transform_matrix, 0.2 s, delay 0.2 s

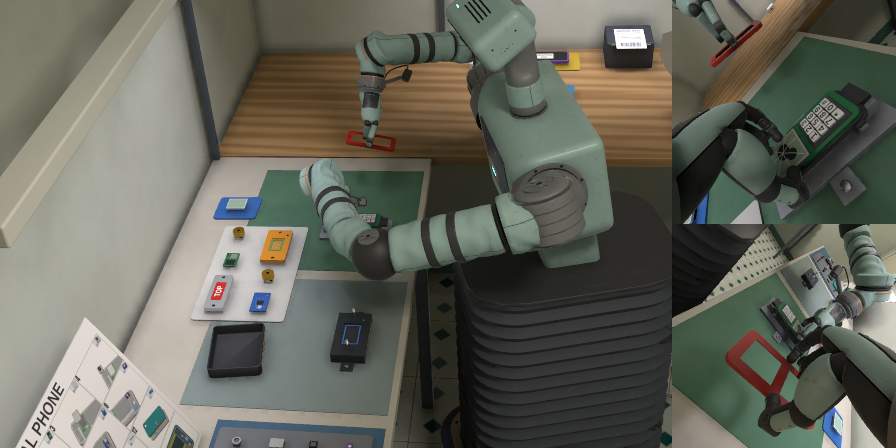R 312 -384 929, 12 -7 -99, 26 96 -3, 27, tips 13 13 91, 13 67 92, 5 38 53. L 402 -200 852, -1 -3 -100, 28 96 -4, 21, tips 13 -16 91, 14 -62 91, 5 -37 58. Base. Camera 499 1518 2096, -4 -81 -59, -99 11 -9
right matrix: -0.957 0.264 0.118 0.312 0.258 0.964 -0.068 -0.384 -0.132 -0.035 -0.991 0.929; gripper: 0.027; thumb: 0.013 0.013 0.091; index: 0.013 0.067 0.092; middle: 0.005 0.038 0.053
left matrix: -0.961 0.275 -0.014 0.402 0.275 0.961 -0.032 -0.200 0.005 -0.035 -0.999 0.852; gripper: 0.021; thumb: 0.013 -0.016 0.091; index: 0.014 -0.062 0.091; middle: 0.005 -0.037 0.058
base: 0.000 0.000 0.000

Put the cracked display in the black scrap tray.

right matrix: -0.957 0.264 0.118 0.312 0.258 0.964 -0.069 -0.384 -0.132 -0.035 -0.991 0.929; gripper: 0.012; thumb: 0.012 0.019 0.089; index: 0.014 0.058 0.090; middle: 0.005 0.038 0.052
left matrix: -0.961 0.275 -0.014 0.401 0.275 0.961 -0.034 -0.200 0.004 -0.036 -0.999 0.866; gripper: 0.005; thumb: 0.014 -0.024 0.088; index: 0.015 -0.053 0.089; middle: 0.005 -0.037 0.055
